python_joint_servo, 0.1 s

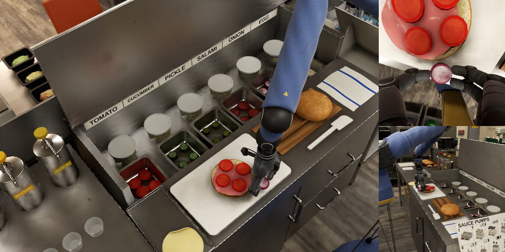R joints 110 -6 -125 107 -50 9 -68, 585 185 152, 0 -1 -100, -3 -100 1, 40, tips 0 -34 159, 15 28 160, -15 28 160. Torso joints 787. Base. Camera 338 897 1369, 39 -51 -77, -84 -53 -7
arm.servo_j([1.919, -0.105, -2.189, 1.871, -0.866, 0.153, -1.189])
arm.gripper.move(0.040)
arm.move_thumb(0.000, -0.034, 0.159)
arm.move_index(0.015, 0.028, 0.160)
arm.move_middle(-0.015, 0.028, 0.160)
torso.move(0.787)
base.move(0.000, 0.000, 0.000)

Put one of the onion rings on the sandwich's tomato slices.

arm.servo_j([1.944, -0.098, -2.169, 1.870, -0.879, 0.181, -1.192])
arm.gripper.move(0.037)
arm.move_thumb(0.000, -0.033, 0.158)
arm.move_index(0.015, 0.027, 0.159)
arm.move_middle(-0.015, 0.027, 0.160)
